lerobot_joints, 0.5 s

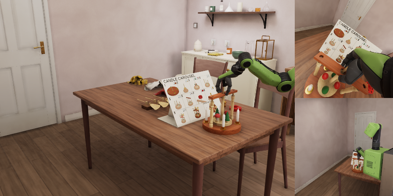R joints 34 33 91 -102 53, 569 -450 215, 5 2 -100, 42 -91 0, 27, tips 15 26 124, 23 69 125, 6 67 125, -11 43 55. Torso joints 698. Base. Camera 1405 918 672, -26 -92 -30, -96 28 -2
{"j1.pos": 33.7, "j2.pos": 32.5, "j3.pos": 90.7, "j4.pos": -102.2, "j5.pos": 53.1, "grip.pos": 28, "thumb_x.pos": 15.1, "thumb_y.pos": 25.8, "thumb_z.pos": 124.2, "index_x.pos": 23.0, "index_y.pos": 68.8, "index_z.pos": 124.9, "middle_x.pos": 6.5, "middle_y.pos": 67.4, "middle_z.pos": 124.9, "ring_x.pos": -10.7, "ring_y.pos": 42.9, "ring_z.pos": 55.2, "t1.pos": 698.0, "forward.pos": 0.0, "left.pos": 0.0, "turn_left.pos": 0.0}

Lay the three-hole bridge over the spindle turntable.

{"j1.pos": 32.9, "j2.pos": 32.2, "j3.pos": 89.9, "j4.pos": -100.9, "j5.pos": 53.3, "grip.pos": 13, "thumb_x.pos": 15.9, "thumb_y.pos": 40.1, "thumb_z.pos": 120.4, "index_x.pos": 21.7, "index_y.pos": 62.6, "index_z.pos": 123.9, "middle_x.pos": 5.7, "middle_y.pos": 60.7, "middle_z.pos": 123.1, "ring_x.pos": -10.7, "ring_y.pos": 43.0, "ring_z.pos": 55.2, "t1.pos": 698.0, "forward.pos": 0.0, "left.pos": 0.0, "turn_left.pos": 0.0}
